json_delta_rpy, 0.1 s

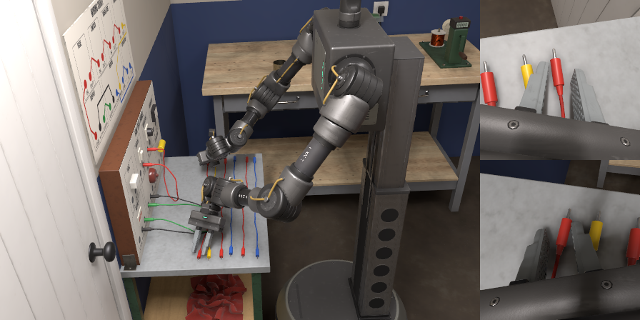R 540 -266 16, 28 -65 -71, -92 -40 0, 27. L 539 263 16, 28 65 -71, 91 -41 0, 27. Base. Camera 357 1449 1128, 2 -84 -54, -100 0 -5

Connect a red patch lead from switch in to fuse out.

{"right": {"position": {"x": -0.3, "y": 0.2, "z": -0.9}}}
